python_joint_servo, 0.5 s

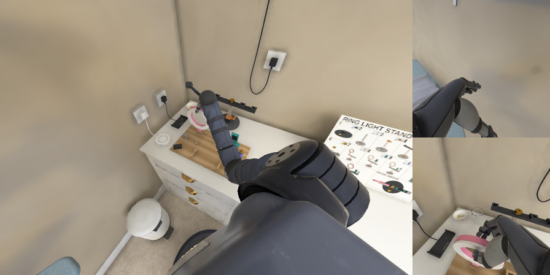R joints 23 13 16 100 -8 -82 61, 604 -442 215, 47 17 -87, 33 -94 0, 28, tips 15 25 124, 24 68 125, 6 68 125, -10 41 66, -22 38 59. L joints 72 117 -68 135 45 -53 133, 427 500 429, 76 -21 -61, -26 -96 0, 96, tips 15 12 123, 21 -106 124, 4 -106 125, -13 -107 122, -28 -104 102. Torso joints 796. Base. Head -42 49. Camera 108 -52 704, 48 -43 -76, -67 -74 0
right.servo_j([0.408, 0.232, 0.278, 1.747, -0.147, -1.439, 1.062])
right.gripper.move(0.028)
right.move_thumb(0.015, 0.025, 0.124)
right.move_index(0.024, 0.068, 0.125)
right.move_middle(0.006, 0.068, 0.125)
right.move_ring(-0.010, 0.041, 0.066)
right.move_little(-0.022, 0.038, 0.059)
left.servo_j([1.250, 2.048, -1.192, 2.362, 0.794, -0.924, 2.324])
left.gripper.move(0.096)
left.move_thumb(0.015, 0.012, 0.123)
left.move_index(0.021, -0.106, 0.124)
left.move_middle(0.004, -0.106, 0.125)
left.move_ring(-0.013, -0.107, 0.122)
left.move_little(-0.028, -0.104, 0.102)
torso.move(0.796)
base.move(0.000, 0.000, 0.000)
head.move(-0.732, 0.863)

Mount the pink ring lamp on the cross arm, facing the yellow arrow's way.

right.gripper.move(0.018)
right.move_thumb(0.015, 0.027, 0.124)
right.move_index(0.024, 0.062, 0.126)
right.move_middle(0.006, 0.060, 0.125)
right.move_ring(-0.010, 0.041, 0.067)
right.move_little(-0.021, 0.038, 0.059)
